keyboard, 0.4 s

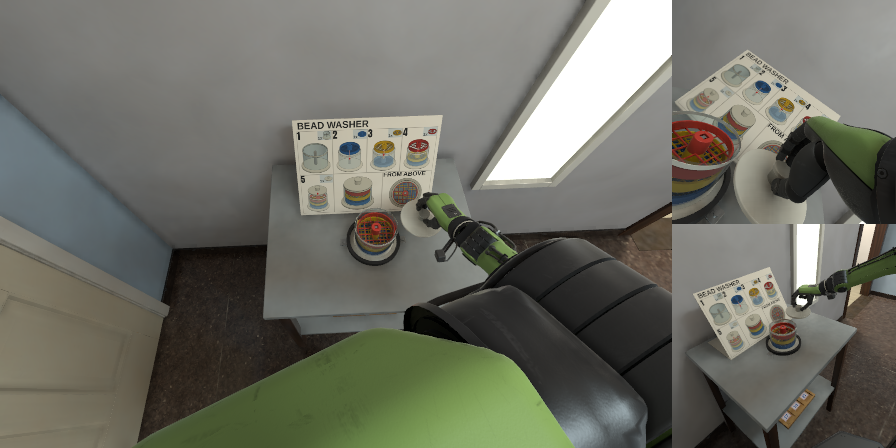R 245 748 441, -12 92 38, -28 -40 87, 23, tips 15 28 124, 24 66 125, 6 66 125, -10 43 56. Base. Camera 886, 0 88 48, 100 0 0

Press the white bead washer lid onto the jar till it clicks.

> a85 r21 s13 q1 x15
